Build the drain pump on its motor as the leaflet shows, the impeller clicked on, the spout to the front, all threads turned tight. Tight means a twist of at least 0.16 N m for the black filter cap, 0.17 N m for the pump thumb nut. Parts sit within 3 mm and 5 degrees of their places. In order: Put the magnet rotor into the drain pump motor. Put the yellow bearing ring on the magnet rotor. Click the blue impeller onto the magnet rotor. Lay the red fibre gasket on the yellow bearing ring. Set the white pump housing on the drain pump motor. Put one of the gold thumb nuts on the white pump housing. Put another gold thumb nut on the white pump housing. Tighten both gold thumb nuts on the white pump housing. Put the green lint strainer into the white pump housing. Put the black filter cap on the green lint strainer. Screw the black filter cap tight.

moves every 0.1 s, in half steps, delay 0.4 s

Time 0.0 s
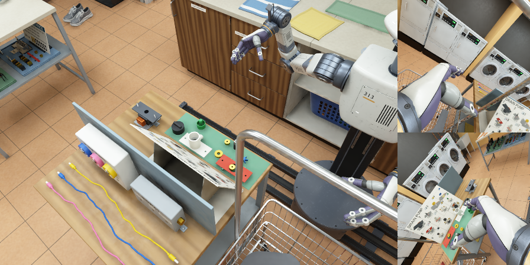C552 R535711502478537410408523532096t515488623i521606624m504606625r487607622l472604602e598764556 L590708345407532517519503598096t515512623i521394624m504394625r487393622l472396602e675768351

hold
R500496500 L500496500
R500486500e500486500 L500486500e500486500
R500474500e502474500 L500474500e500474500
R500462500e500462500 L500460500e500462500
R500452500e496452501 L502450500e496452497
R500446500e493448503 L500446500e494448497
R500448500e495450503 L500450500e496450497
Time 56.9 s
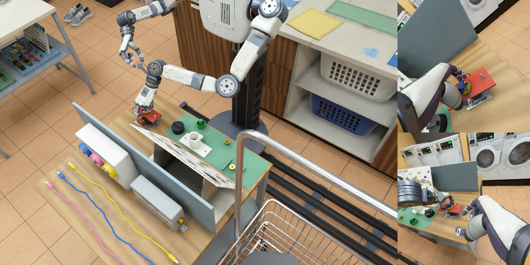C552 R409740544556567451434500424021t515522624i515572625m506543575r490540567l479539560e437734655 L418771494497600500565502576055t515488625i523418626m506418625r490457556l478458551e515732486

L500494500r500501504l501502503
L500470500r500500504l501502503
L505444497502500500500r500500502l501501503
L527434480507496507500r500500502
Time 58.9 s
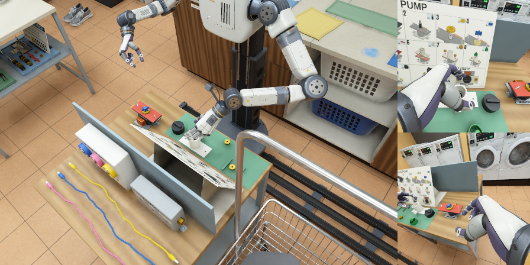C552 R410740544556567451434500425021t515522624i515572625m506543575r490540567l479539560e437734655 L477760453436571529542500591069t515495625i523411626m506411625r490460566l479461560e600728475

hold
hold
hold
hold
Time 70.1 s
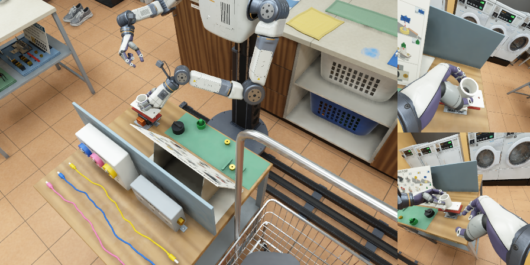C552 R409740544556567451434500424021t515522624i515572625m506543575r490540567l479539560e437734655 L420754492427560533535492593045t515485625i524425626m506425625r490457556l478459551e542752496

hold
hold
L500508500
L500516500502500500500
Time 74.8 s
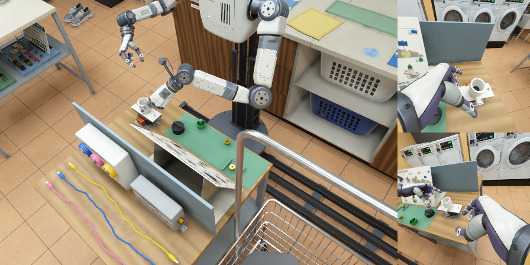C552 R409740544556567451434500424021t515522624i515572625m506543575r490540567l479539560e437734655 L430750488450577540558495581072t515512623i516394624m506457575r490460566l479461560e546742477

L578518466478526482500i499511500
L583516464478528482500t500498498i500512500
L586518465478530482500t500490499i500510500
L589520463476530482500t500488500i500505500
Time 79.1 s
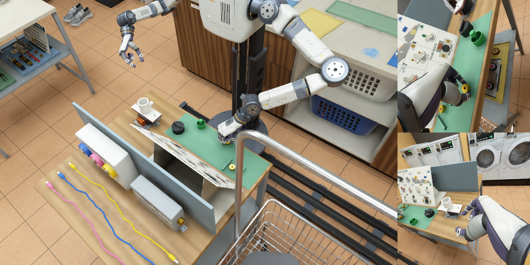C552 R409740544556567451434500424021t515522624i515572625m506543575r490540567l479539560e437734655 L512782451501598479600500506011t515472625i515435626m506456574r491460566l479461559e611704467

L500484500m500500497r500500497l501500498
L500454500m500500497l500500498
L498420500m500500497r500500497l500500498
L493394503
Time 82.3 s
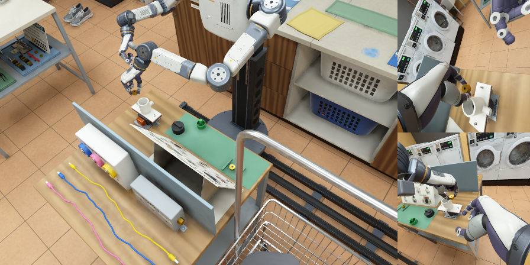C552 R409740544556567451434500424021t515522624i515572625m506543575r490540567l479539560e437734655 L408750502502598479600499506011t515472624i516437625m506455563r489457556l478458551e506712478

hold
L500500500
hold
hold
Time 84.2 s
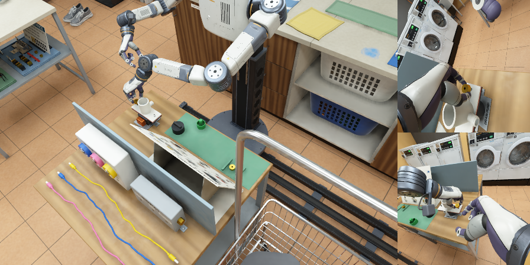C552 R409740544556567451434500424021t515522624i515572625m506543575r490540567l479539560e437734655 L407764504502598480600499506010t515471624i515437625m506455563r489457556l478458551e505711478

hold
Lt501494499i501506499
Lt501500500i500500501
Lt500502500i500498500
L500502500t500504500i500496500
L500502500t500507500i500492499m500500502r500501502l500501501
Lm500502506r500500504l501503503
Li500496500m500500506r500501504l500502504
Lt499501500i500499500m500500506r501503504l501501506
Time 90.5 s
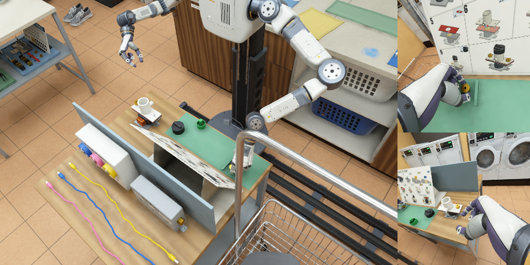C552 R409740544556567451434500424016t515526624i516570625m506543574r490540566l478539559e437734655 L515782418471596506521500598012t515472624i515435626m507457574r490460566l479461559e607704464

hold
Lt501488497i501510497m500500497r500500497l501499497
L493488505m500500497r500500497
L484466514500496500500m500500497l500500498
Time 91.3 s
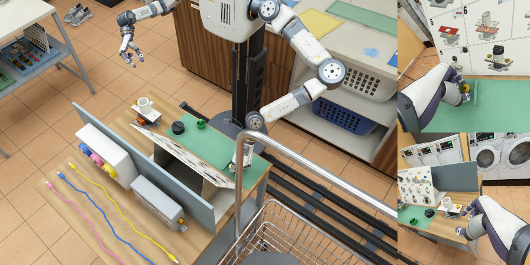C552 R409740544556567451434500424020t515522625i516571626m506543574r490540566l478539560e437734655 L514781419471596506520500598010t515471624i515437625m507456569r490460561l479460555e607704464

R494516459505472509500 L397476577500478500500m500500497l500499498e397562486
R493520442508460513500 L397476577500478500500m500499498r500499499e386560490
R494524432510452516500 L398478579500478500500e377560499
R493526426507450517500 L399476577500478500500e367554507
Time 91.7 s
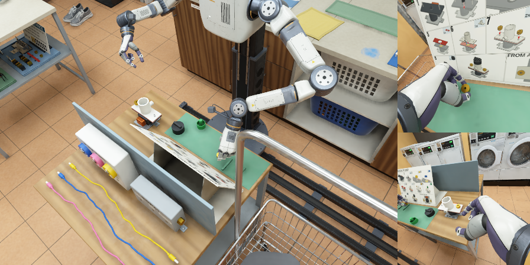C552 R410741543557568453437500423020t515522625i516571626m506543574r490540566l478539560e436734654 L500773430471596503510500600010t515471624i515437625m507456566r490459558l479459553e600709462

R496528424505450519500 L399476577500478500500t502489497m500499499r499499499e362546517
R495526426503450519500 L399476577500478500500e358536526
R497524427503450521500 L399476577500478500500e357526536
R498526425501450520500 L398476579500480498500e357516546
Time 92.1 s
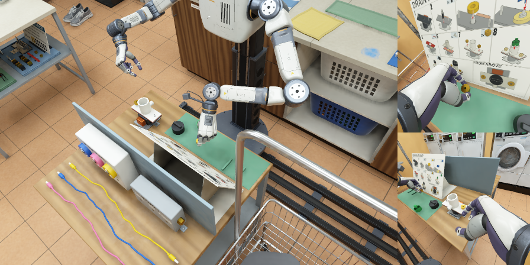C552 R409745532561575475462500408020t515522625i516571626m506543574r490540566l478539560e422732641 L479768446470595498494501600010t515471624i515437625m507456564r490458557l478459551e578722460

R497526429499452520500 L401476578500478500500e362506555
R498524433497452520500 L398476579502478500500e363492559
R500520445497458518500 L403478576502478500500e370456542
R501516458496468512500 L412480569500482500500e382430530
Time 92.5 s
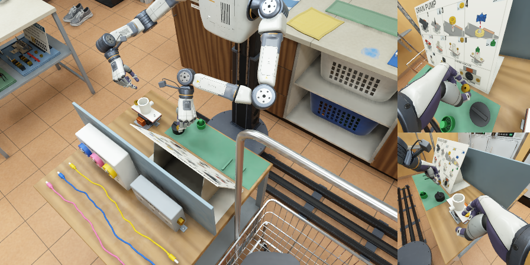C552 R408751517555583498497500400020t515522625i516571626m506543574r490540566l478539560e413733617 L458763462471595493478500598010t515471624i515437625m507455563r490458556l478459551e549730466

R500510476497482508500 L433492550498488500500e415442527
R500504490499492504500 L461512532500494500500e452472523
L481520515e480490511
L495512505
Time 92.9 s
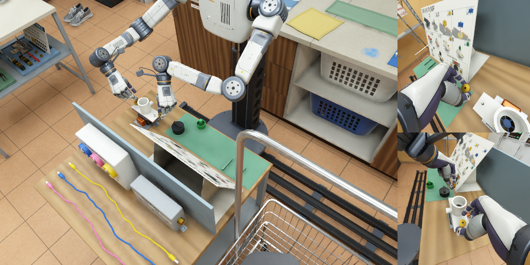C552 R407756505543589513529500404020t515522625i516571626m506543574r490540566l478539560e410730595 L438759478473596489463500593010t516471624i515437625m507455563r490458556l478459551e520727476

hold
hold
hold
L502506502502498498500
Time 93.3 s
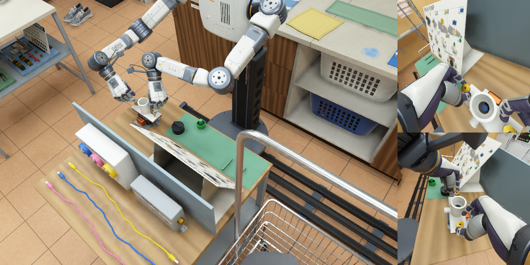C552 R407757503540590515535500406020t515522625i516571626m506543574r490540566l478539560e410728590 L430760484473596487459501591010t516471624i515437625m507455563r490458556l478459551e508719481

L502512502e496494499
L502512502t500489497
hold
hold
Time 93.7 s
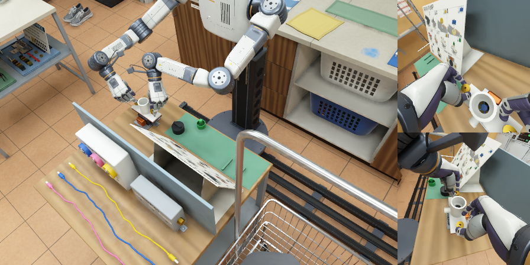C552 R407757503540591515535500406020t515522625i516571626m506543574r490540566l478539560e410728590 L430761484473596488459500591010t516471624i515437625m507455563r490458556l478459551e508719481

hold
R500510500 L500504500
R500522500 L500510500498500498500e494492499
R500530500 L500516500e494488497
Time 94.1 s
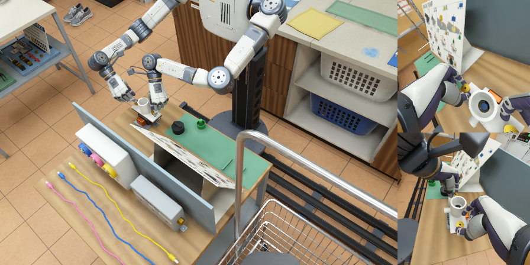C552 R407757503540591515535500406020t515522625i516571626m506543574r490540566l478539560e410728590 L430763484474596488459500591010t515471624i515437625m507455563r490458556l478459551e508719481

R500528502 L498516500e496490497
R500528502 Le498496498
R500524502
R500514500
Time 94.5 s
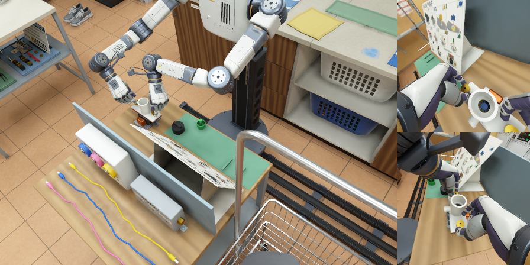C552 R407760503540590515535500406020t515522625i516571626m506543574r490540566l478539560e411729590 L430764484475596488458501591010t515471624i515437625m507455563r490458556l478459551e507718481

R500504500500500502500
hold
R500500500
hold
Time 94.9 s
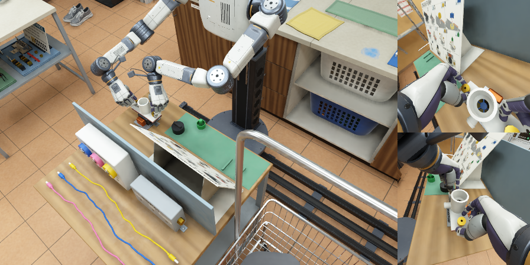C552 R407765503540590515535500406020t515522625i516571626m506543574r490540566l478539560e412730590 L430766484475596488458501591010t515471624i515437625m507455563r490458556l478459551e507717480

Rt500506500i499494500 Lt501487496i502513496
hold
Rt500506500i500493500 Lt501486496
Rt500501499i500497499
Rt500505498i501494498m500500499r500500499l501500499
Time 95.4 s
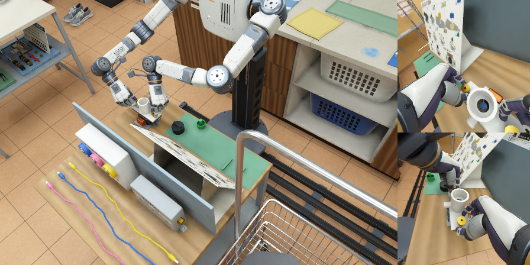C552 R406766503539591515535500406020t515522625i516571626m506543574r490540566l478539560e412731590 L430766484475596488459501591010t515471624i515437625m507455563r490458556l478459551e507717480

Rt501510497i502489497m500500497r500500497l501500497
Rt501515496i502486496
Rm500500497r500500497
R500500502500528500500m500500497r500500497l501500497 L500500498500522500500
R499500506500574500500m500500497 L501500496500562500500
R500500510498606500500m500500497r500500497 L503500496500588502500e571476424
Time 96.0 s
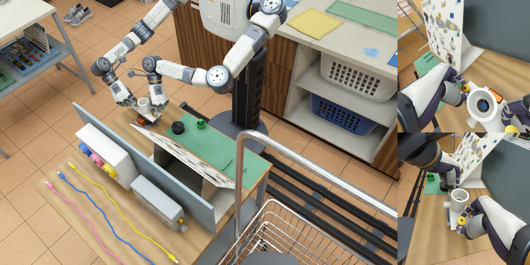C552 R406766503539591515535500406011t515528624i515564625m506543573r490540565l479539559e412731590 L430766484475596488459501591010t515471624i515437625m507455563r490458556l478459551e507717480

R502500510498614500500t502512497i502489497m500500497r500500497l500500498e542544608 L503500496500596502500
R503500509498612500500t503513497i502487496m500500497l500500498e555548575 L501500496502594500500
R505500507498610500500m500500497r500501497l500500498e569556539 L499500496502592498500
R507500505498610500500m500500497l500501498 L499500496500592500500
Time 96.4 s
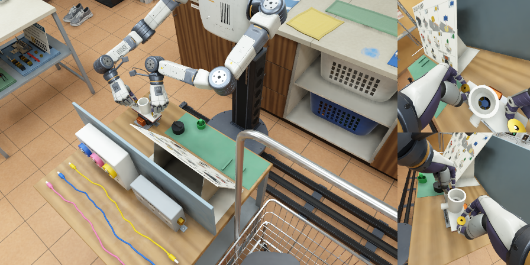C552 R406766503541591506513501401010t515528624i515563625m506544569r490540561l479539555e413734598 L430766484473596493476501597010t515471624i515437625m507455563r490458556l478459551e511716476

R507500505498612500500m500501498 L498500498500594500500
R508500503500614500500 L498502498502596500500e542450464
R508500503500602500500m500501499r499501499l500501499 L498502498502586500500
R506500501500586500500e571528422 L498500500502570502500e501440482
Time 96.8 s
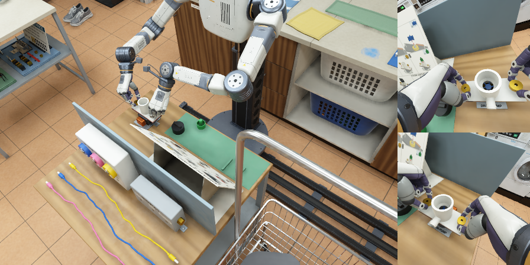C552 R406766504533591474439500421009t514529624i516564625m507544566r491540558l479539553e424743614 L430766484475596511541500591010t515471624i515437625m507455563r490458556l478459551e525709462

R506500501502574500500e529506432 L498500500502560500500
R506498499502566500500t504513497r500502499l500501500e495492441 L498500500502556500500
R504498499502542500500 L496500499502554500500t500488497i502515496
L496500499500554500500
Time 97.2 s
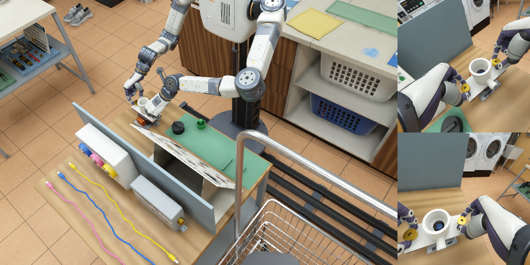C552 R407766504506590458401500485010t514529624i515564625m507545563r490541557l479541551e444756604 L430766484487596524587500549010t515470624i515436625m507455563r490458556l478459551e534700455

L496500499500554500500e494552515
R500500500500500500500 L498500502500550500500e495568519
L500500500502532502500
Rt504512496i502488496 L500500500500514502500
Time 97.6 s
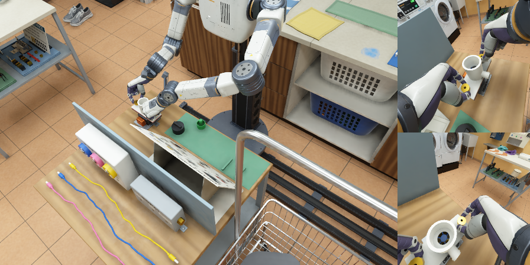C552 R407766504488590459404500527010t514529624i515563625m507545563r490542556l478542551e447756593 L430766484496596528599500515010t515470624i515436625m507455563r490458556l478459551e531691454

hold
hold
hold
R498498500500480500500t502506499i501494499e480494523 L502502500500480500500t500493498i501507498
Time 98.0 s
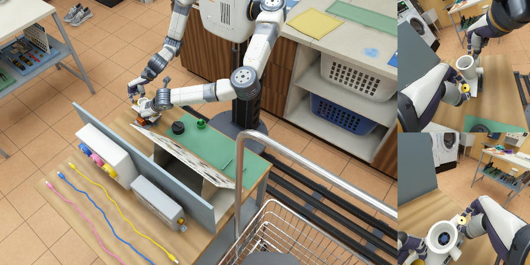C552 R407766504487590459405500530010t515529624i515563625m507545563r490543556l478542551e447756592 L430766484506596528598500478010t515471624i515437625m507455563r490458556l478459551e529701457

R496498499500460500500t500500501i499500500 L502502498500460500500t500499500i500500501
R496498501500448500500t500498500i500502500 L504502501500448500500t500502500i500498500e525472484
R496500501500446500500t499496500i500504500 L506502501500446502500t501504500i500496500e524496490
R496500499500442500500t500497499 L504502503499444504500t501505500i500496499e531532499
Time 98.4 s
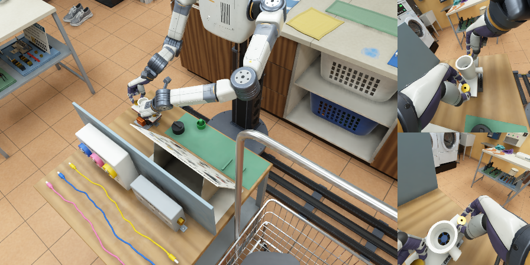C552 R407766504487590459405500530010t515529624i516563625m507545563r490543556l478542551e447756592 L430766484506596528597501477010t515470624i515437625m507455563r490458556l478459551e529702457

R496502499500440500500i500503500m500500501 L504500501499440504500
R496500499500430500500t500499500m500499505r500499502l500500503 L504498501499428506500t500502500
R494502497500418500500i500501500m500500506r500498506l501498505 L502498500501418508500m500501505r500500503l500501502
R492500497500410500500m500500506r500498505l501497505 L502498502500408510500m500502507r500501504l501502505
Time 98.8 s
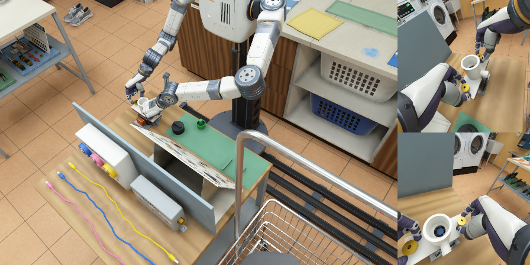C552 R407766504503591458400499493015t515526624i516567625m507545563r490543556l478542551e439754603 L430766484495596527599501514015t515473624i515433626m507455563r490458556l478459551e533698454

R492502497500406498500m500500506r500497504l501498505 L502498502503404509500m500502507r500500505l500501504
R493500495500402498500m500500502r500498503l500500503 L501500504503402509500m499500506r500500504e449562555
R493500493500402500500m500500502r500499503l500500502 L501502504505402509500m499500505r500500503l500500502e434548560
R495498491500402500500m500500502l500500502 L501502504505400509500m500500502e423534563
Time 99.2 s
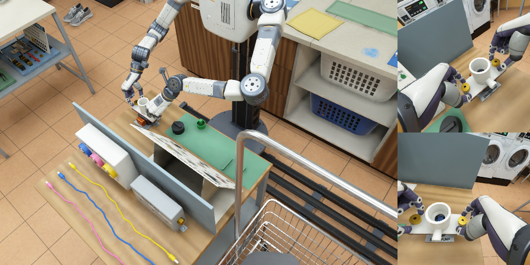C552 R407766504523591465418499443018t515524624i515569625m507544568r490541559l478541554e428746614 L431766484478595521579505561018t515476624i515430625m507455565r490458558l478459552e538709457

R497500491500398500500r500500502 L501500504507396509500m500500502r500500502
R502498490500392498500 L501500506508392511500r500500502l501500502e415530588
R503496492498418498500m500500501r500501501 L501502508507420507500
R503496496498460500500r500501501 L501502504504462503500r500501501
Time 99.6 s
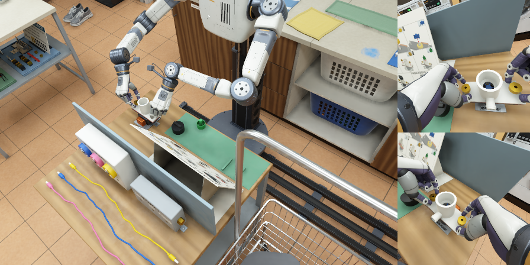C552 R406766504540591489472500404018t515524624i516569625m507544572r490539563l478539558e413733614 L430765484463593503522506597018t515476624i515430625m506457573r490458563l478460556e530722467

Lr500501501l500500501
L502500502
Lr500501501
Rt500504500i500495500 Lt500496500i500505500
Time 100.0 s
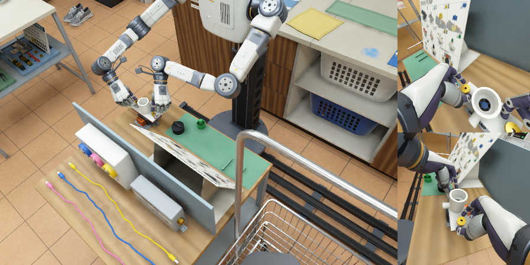C552 R406766503540590514533500406018t515524624i516569625m507544574r490540565l478539560e408726594 L430765484461591483461500592018t515476624i515430625m506457574r490458565l479460558e515728482

hold
Rt500504500i500495500 Lt500496500i500505500
Rt500504500i500497500 Lt500496500i500504500
Rt500501500 Lt500499500i500502500
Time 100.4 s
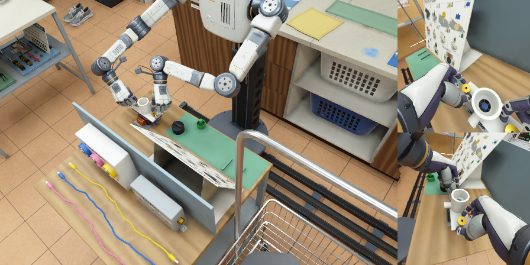C552 R407766503539591514535500406018t515524624i516569625m507544574r490540566l478539560e408726593 L431765484461591483459500591018t515476624i515430625m506457574r490460566l478461559e514728483

Rt501505499i501492498m500500499r500500499l500500499 Lt500494498i501506498m500500499r500500499l501500499
Rt501511497i501487496m500500497r500500497l501500497 Lt501489497i502511496m500500497r500500497l501500497
Rt501513496i502485495 Lt501487496i502513496
R500500500500514500500t501514496i502485495m500500497r500500497 L500498500500512500500t501487496m500500497r500500497
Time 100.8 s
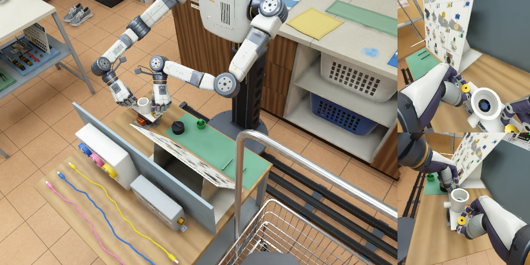C552 R407766503539591514534500406012t515528624i515565626m507544574r490540566l478539560e408726593 L431765484461591483459500591011t515472624i515435626m506457574r490460566l478460559e514728483

R497500504500554500500m500500497r500500497l501500498 L501498496500552500500m500500497r500500497l501500498
R499502508500592500500i502486496m500500497l500500498 L499500492500590500500t501488497m500500497l501499498e584478414
R500500510500602500500m500500497r500500497l500500498e521528609 L502498490500604500500i502513496m500500497r500500497l500500498e595464408
R503500509498596500500m500500497r500500497l500500498e527528583 L499498492500598500500m500500497r500500497l500500498e587458421
R503502507498594500500e535532560 L495500491502596500500e577456435
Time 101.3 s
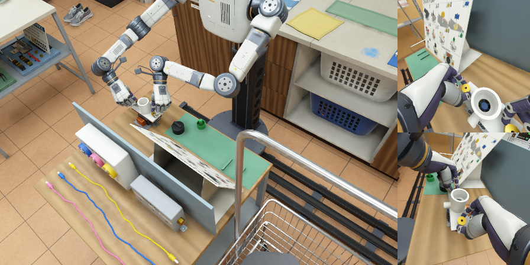C552 R407766503540591513532500405010t515528624i515563625m507544571r490540563l479539557e408727594 L431766484461591484462500592009t516471624i516437625m506457571r490460563l479460556e515728482

R505502507498596500500t503513497m500500497r500501498l500501498 L495500493502598500500m500500497r500499497l500499498e566448443
R505500505500594500500 L495500495502596500500
R506500503500586500500m500500497l500501498 L494500497502586502500
R504500503498570500500t504511497m500501498r499501499 L494500499502568502500m500499498r500499499l500499499e500442474
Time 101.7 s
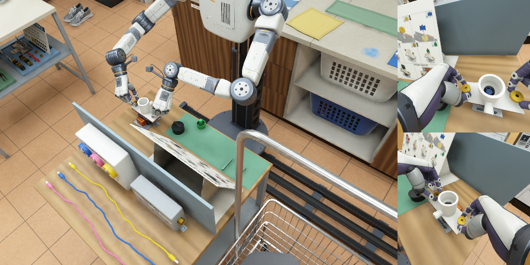C552 R406766504539591487468500405009t513529624i515563625m507544567r491540559l479539554e412732613 L430766484460591510525500597009t516471624i516437625m506456567r490460560l479460554e531722466

R504500503498560500500t504510497i502487496l500501499 L496500499500558500500
R504500501500556500500t504510498i502488497r499501499l500501499 L496498499500554500500
R504500501502556500500t503510498r500501499 L494500499502554500500r500498499
R504500499502556500500r500502499 L494500499500554500500
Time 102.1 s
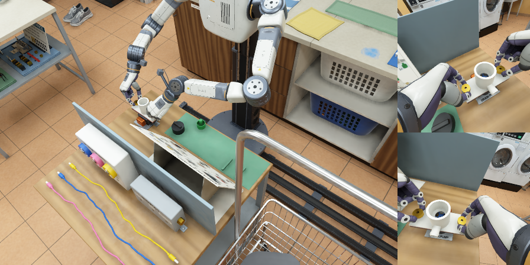C552 R407766504523591465417500444009t513529624i515564626m507544564r491541558l479541552e422742616 L430766483475591533579499561009t516471624i516437625m507456564r490459557l478459552e540711457

R504500499500556498500i502490497 L494498501500556500500
R504500499500556498500t503508498i501491497 L494498501500556500500e471548528
R504500499502556500500t503507499i501493498 L493498503502556502500e464558537
R505500497502542500500t503506499i500494498m499500501r500500501l500500501 L497500504502544502500
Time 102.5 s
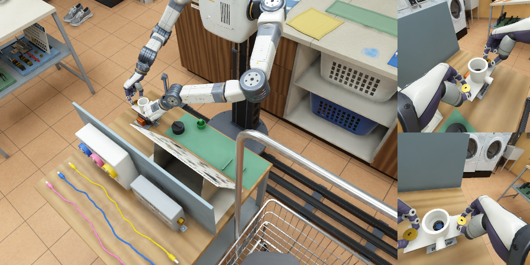C552 R407766504509590458403499477010t514529624i515563626m507545563r490541557l478542551e433750609 L430766483488591540595499530010t516471624i516437625m507455563r490459557l478458551e537702454

R503500496502522500500t503507498
Ri501493498
Rt502507498i501492498 L500498502500502500500t500486496i501511497
Rt502510498i502489497
